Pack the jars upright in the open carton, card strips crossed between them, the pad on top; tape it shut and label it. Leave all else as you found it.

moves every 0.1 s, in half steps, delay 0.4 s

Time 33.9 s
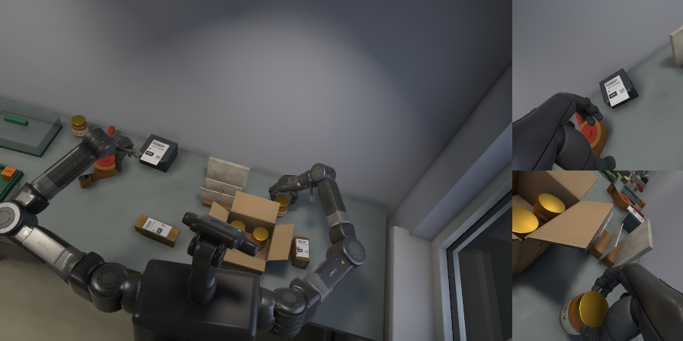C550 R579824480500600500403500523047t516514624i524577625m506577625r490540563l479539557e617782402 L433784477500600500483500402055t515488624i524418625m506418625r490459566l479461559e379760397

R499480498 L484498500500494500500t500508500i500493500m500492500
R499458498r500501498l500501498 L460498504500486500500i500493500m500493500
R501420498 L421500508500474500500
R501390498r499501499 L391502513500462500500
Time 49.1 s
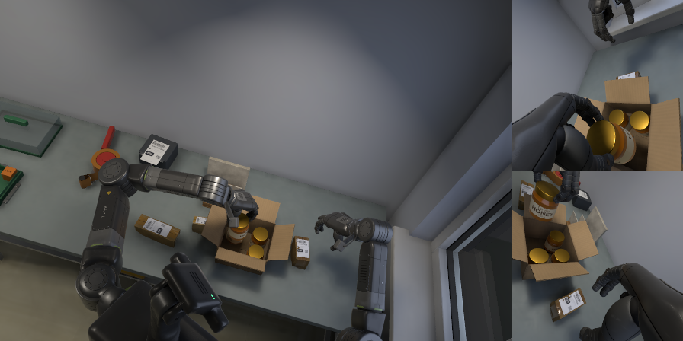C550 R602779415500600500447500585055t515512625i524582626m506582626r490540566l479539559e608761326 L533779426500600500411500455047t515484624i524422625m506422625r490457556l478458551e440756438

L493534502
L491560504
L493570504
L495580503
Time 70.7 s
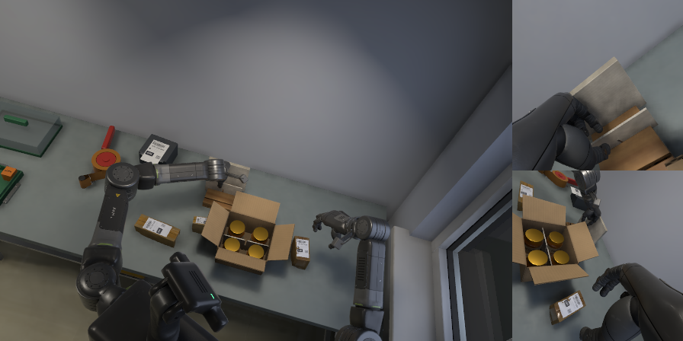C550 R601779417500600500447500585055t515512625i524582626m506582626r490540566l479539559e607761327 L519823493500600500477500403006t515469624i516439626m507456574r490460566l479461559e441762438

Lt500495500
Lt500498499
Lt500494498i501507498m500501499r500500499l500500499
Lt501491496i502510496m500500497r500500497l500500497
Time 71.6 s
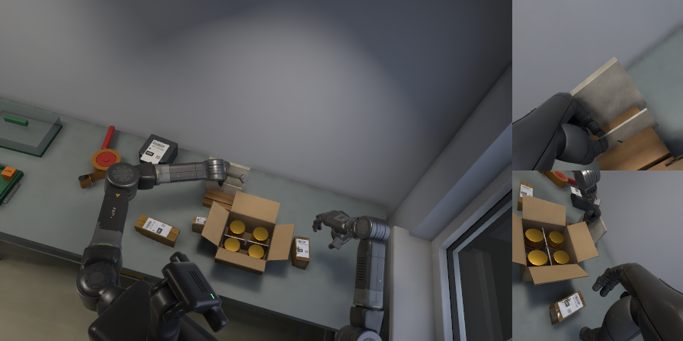C550 R601779417500600500447500585055t515512625i524582626m506582626r490540566l479539559e607761327 L519823493500600500477500403000t515462624i517448626m507456573r490460565l479461558e441762438

L499494498m500500497r500499497l500500498
L499480498
L499460498i501508497m500500497r500499497l500500498
L501434498
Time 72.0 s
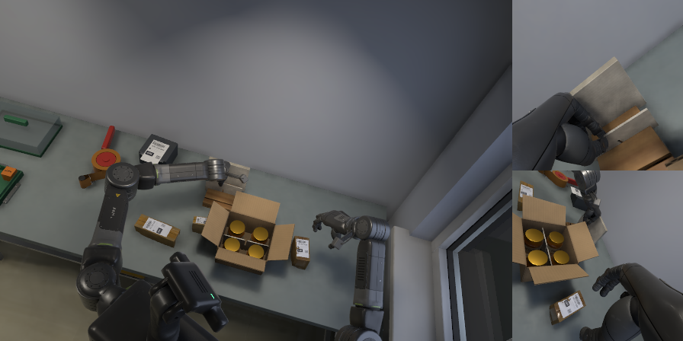C550 R601779417500600500447500585055t515512625i524582626m506582626r490540566l479539559e607761327 L519823493500600500477500403000t516462624i517448626m507456569r490460561l479460555e441762438

L501410498
L499390498i501506498m500499498r500499499l500499499e502454499
L499380498e503444495
L501378498500502500500
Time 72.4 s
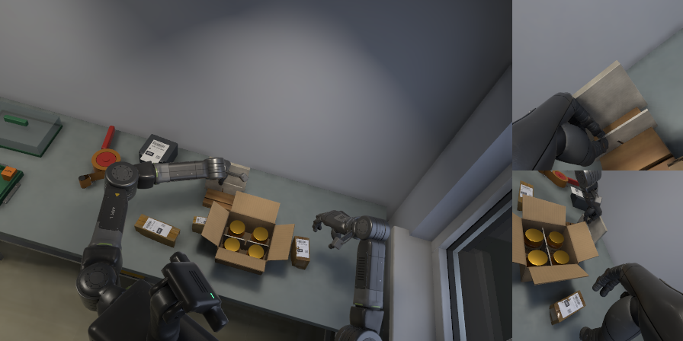C550 R601779417500600500447500585055t515512625i524582626m506582626r490540566l479539559e607761327 L519819493500600500477500403000t515462624i517449625m507456566r490459558l479460553e440761438

L503384490500506500500r499499499l500499499
L509408473500518500500
L521430452500534500500
L531464428501552498500
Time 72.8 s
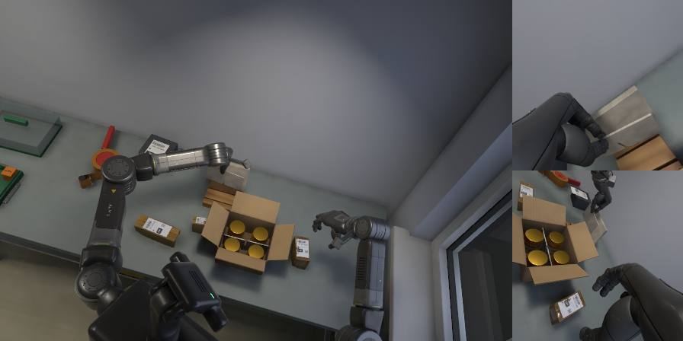C550 R601779417500600500447500585055t515512625i524582626m506582626r490540566l479539559e607761327 L519799493500600501477501403000t515463624i517450625m507455563r490458557l478459551e440752438

L538486409501564498500e473504499
L543500398501572498500e475510500
L546502396501574496500e489510501
L546500394501576496500
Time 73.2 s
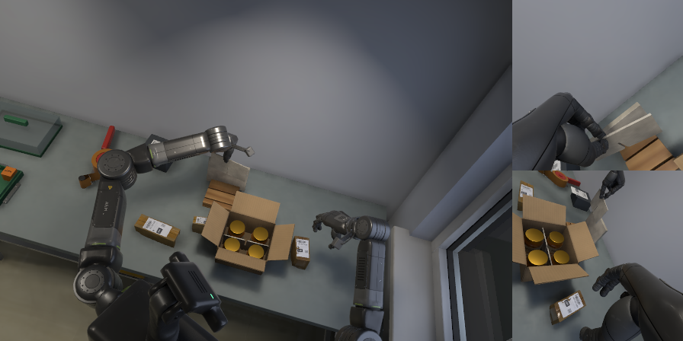C550 R601780417500600500447500585055t515512625i524582626m506582626r490540566l479539559e607761327 L521781489500600501466501406000t515463624i517450625m507455563r490458556l478458551e439745437

L544502394501576496500
L544504396501574498500
L545504398499572498500
L544502404499568498500
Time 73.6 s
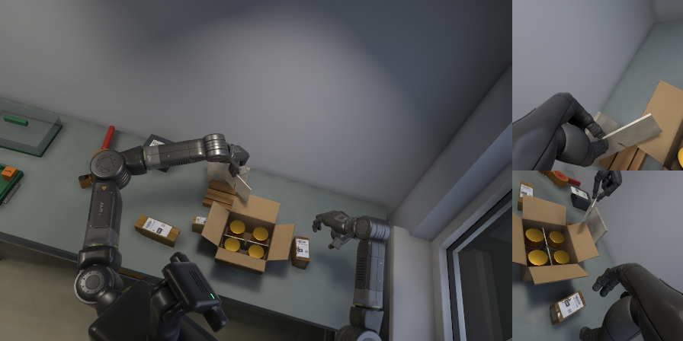C550 R601779417500600500447500585055t515512625i524582626m506582626r490540566l479539559e607761327 L530779470502600501427502432000t515463624i517450625m507455563r490458556l478458551e435746437

L536502416501560496500
L524500438501544498500e529508501
L515500460501528498500e518504501
L505498481500514500500e508502500
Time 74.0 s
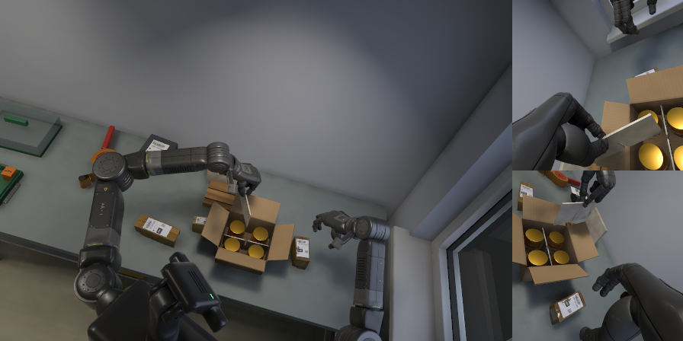C550 R601779417500600500447500585055t515512625i524582626m506582626r490540566l479539559e607761327 L539780450504600500403504477000t515463624i517450625m507455563r490458556l478458551e437749438

Le508502500
L498496499498500499500t502489497r500499500
hold
L498500499
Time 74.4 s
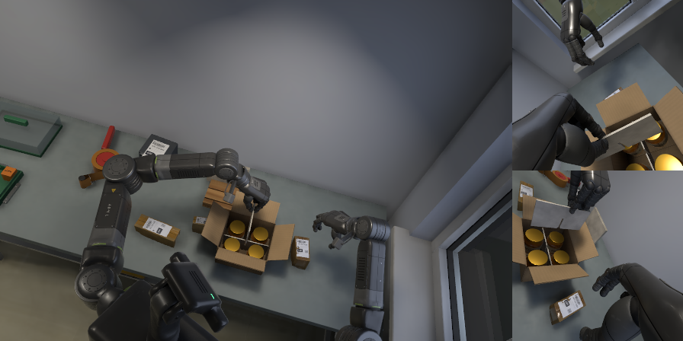C550 R601779416500600500447500585055t515512625i524582626m506582626r490540566l479539559e607761327 L545781437505600500401505509000t515463624i517450625m507455563r490458556l478458551e443751438

L501508498
L501522498499502502500
L501538498499504502500
L501548498498506501500
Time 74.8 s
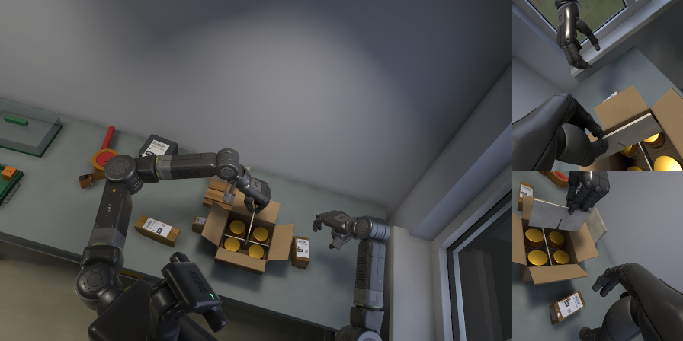C550 R601779416500600500447500585055t515512625i524582626m506582626r490540566l479539559e607761327 L545780436505600499401506511000t515463624i517450625m507455563r490457556l478458550e443752438

L501552498
L499548498
L499548498e496518501
L499546498
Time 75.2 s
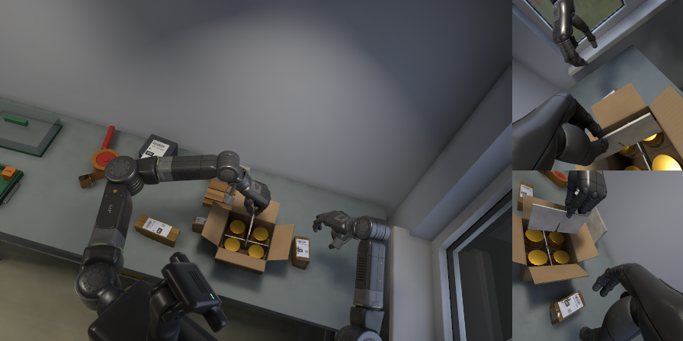C550 R601779416500600500447500585055t515512625i524582626m506582626r490540566l479539559e607761327 L545785436505600498401505512000t515463624i517450625m507455563r490457556l478458550e444754438

L499546498
L499544498
L498548499
L498550499
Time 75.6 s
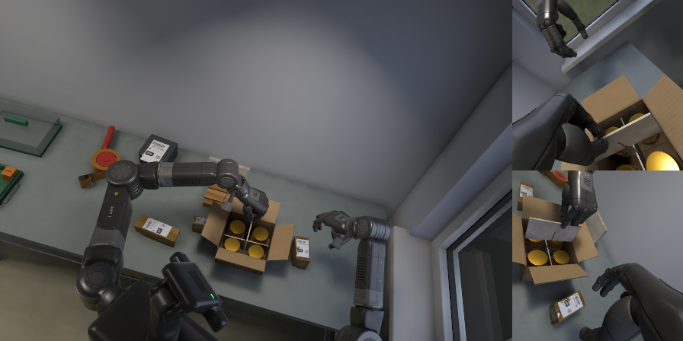C550 R601779417500600500447500585055t515512625i524582626m506582626r490540566l479539559e607761327 L546795436504600497401505514000t515463624i517450625m507455563r490457556l478458550e443759438

L498552499
L498552499
L498550499
L499550498e505520497
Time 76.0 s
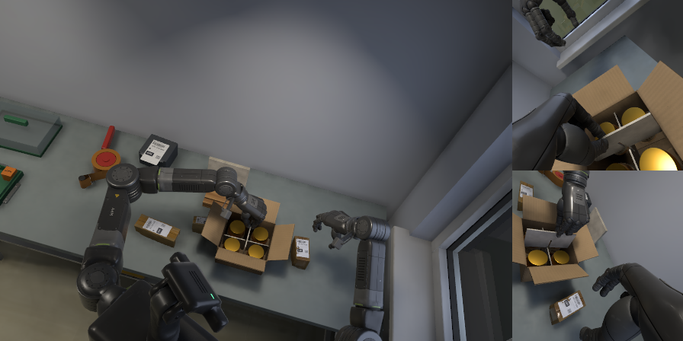C550 R601779416500600500447500585055t515512625i524582626m506582626r490540566l479539559e607761327 L546805436504600497401505514000t515463624i517450625m507455563r490457556l478458550e443763438

L501540498e502512499
L499530498
L499518498
hold
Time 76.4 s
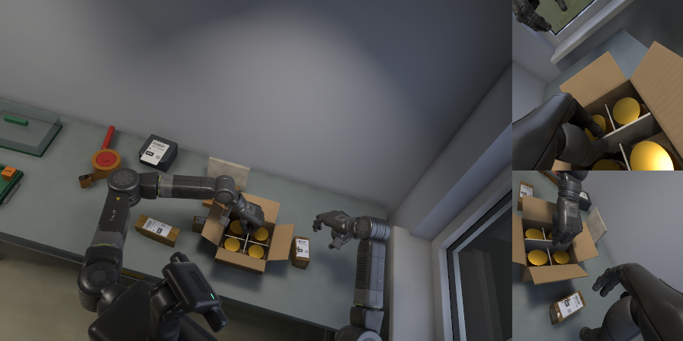C550 R601779417500600500447500585055t515512625i524582626m506582626r490540566l479539559e607761327 L546816436504600497401504514000t515463624i517450625m507455563r490457556l478458550e442769438

hold
hold
Lt502491498i501504499
Lt501497499i500501499
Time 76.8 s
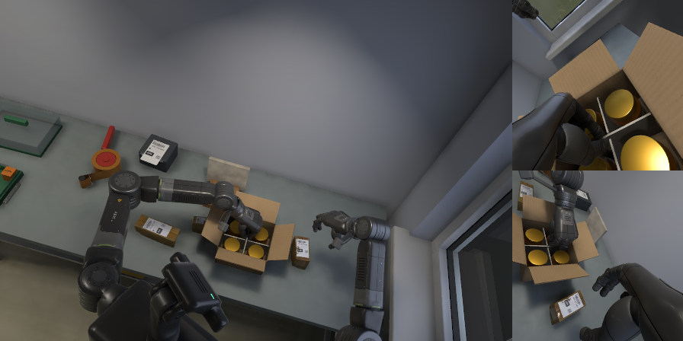C550 R601779417500600500447500585055t515512625i524582626m506582626r490540566l479539559e607761327 L546823436504600497401505514000t515463624i517450625m507455563r490457556l478458550e443771438

Lt500501500i500499500
Lt500502500
Lt500502500i500498501
Lt500501499i499496501
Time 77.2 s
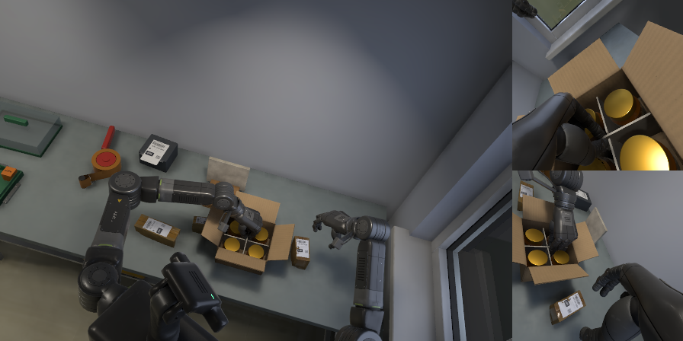C550 R601779416500600500447500585055t515512625i524582626m506582626r490540566l479539559e607761327 L546823436504600497401505514000t515462625i517449626m507455563r490457556l478458550e443771438

Lt500504499i498491501m500500502r500501501l500501501
Lt500507499i497483501m500501506r500500503l501503503
Lt500505500i499489500m500502507r500502506l500501504
Lt500501501i500495499m500501507r500501503l501501503
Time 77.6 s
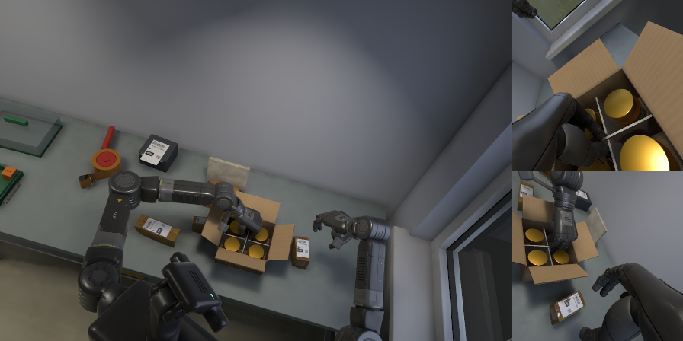C550 R601779416500600500447500585055t515512625i524582626m506582626r490540566l479539559e607761327 L546823436504600497401505514000t515466625i517450625m507455563r490457556l478458550e443771438

Lt500497501m500501504r500503504l501500506
Lt500496500r500502504
Lm499500502
Ll500500502
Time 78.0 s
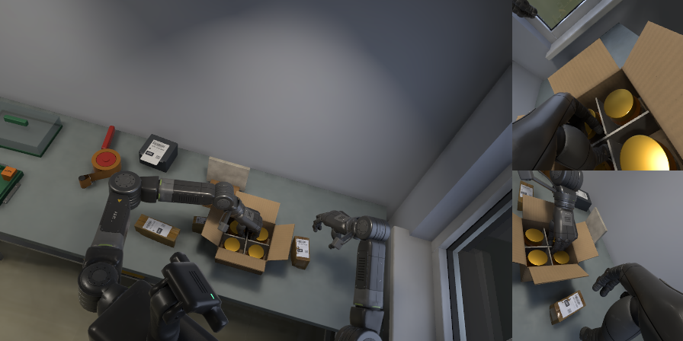C550 R601779417500600500447500585055t515512625i524582626m506582626r490540566l479539559e607761327 L546823436504600497401505514009t515471624i515438626m507457569r490458560l478460554e443771438

Lm500499502r500499502
hold
hold
hold
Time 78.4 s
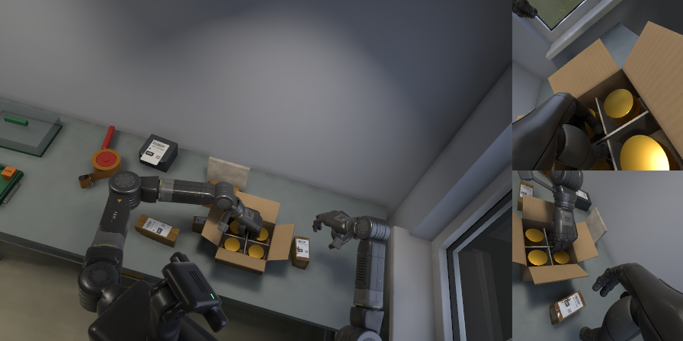C550 R601779417500600500447500585055t515512625i524582626m506582626r490540566l479539559e607761327 L546823436504600497401505514005t515468624i516438626m506457572r490461564l479461559e443771438

L498498499
hold
hold
L498482499
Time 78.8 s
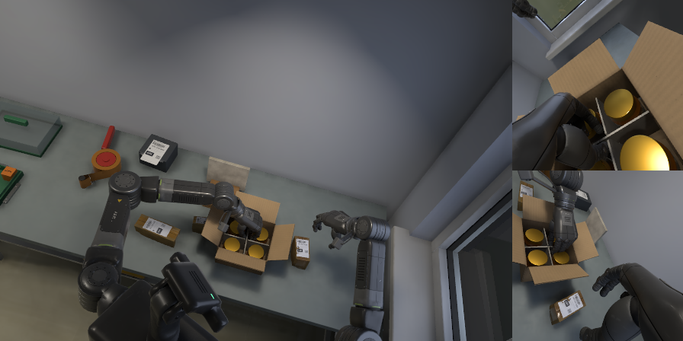C550 R601779417500600500447500585055t515512625i524582626m506582626r490540566l479539559e607761327 L546823436504600497401505514005t515467624i516439626m507456574r490460566l479461560e443771438

L498460499
L498428499
L498404499
L497390503500496500500
L495394513499490502500e504446501
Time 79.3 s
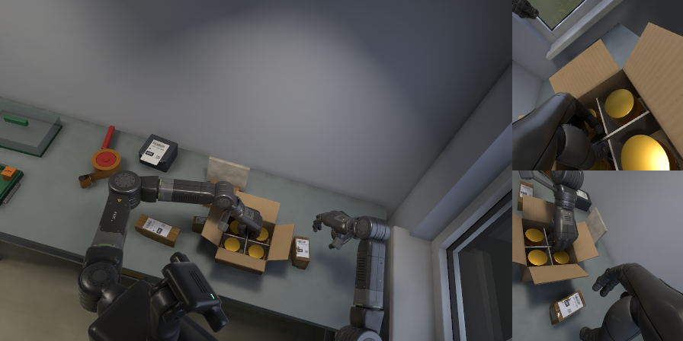C550 R601779417500600500447500585055t515512625i524582626m506582626r490540566l479539559e607761327 L546821436504600497401505514005t515467624i516439626m507456574r490460566l479461560e442771438

L486412536499478502500
L480436561499464502500
L471464586499446502500
L468480605499434502500
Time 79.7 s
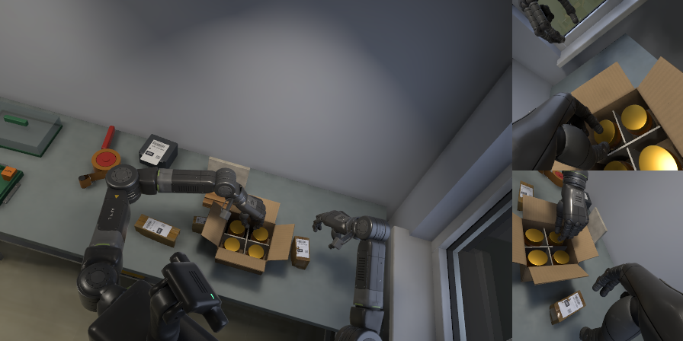C550 R601779416500600500447500585055t515512625i524582626m506582626r490540566l479539559e607761327 L545803437504600497401505512005t515467624i516439626m507456574r490460566l479461560e442764438

L464492615501428502500
L463494616501426502500e496478499
L463492618501424502500e506480500
L465492619501426502500e519480499
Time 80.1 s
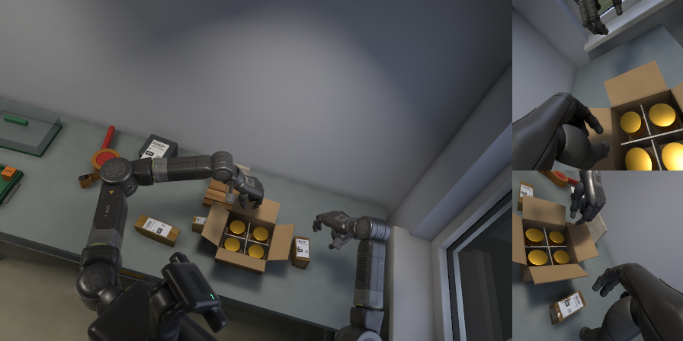C550 R601779416500600500447500585055t515512625i524582626m506582626r490540566l479539559e607761327 L541791450504600498401503483005t515467624i516439626m507456574r490460566l479461560e439756438

L465494619501426502500
L466494615501428502500
L468496607501432504500
L473496594501440504500
